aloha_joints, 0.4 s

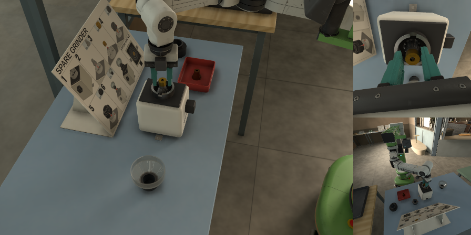R joints -8 96 -88 49 -87 95 120, 848 375 199, 0 0 -100, -89 -45 0, 34. Torso joints 311. Camera 424 1096 981, 30 -58 -75, -89 -46 0
[-0.133, 1.674, -1.538, 0.853, -1.515, 1.664, 2.094, 0.36, 0.311]

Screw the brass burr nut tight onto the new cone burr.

[-0.135, 1.674, -1.538, 0.851, -1.515, 1.665, 2.076, 0.14, 0.311]
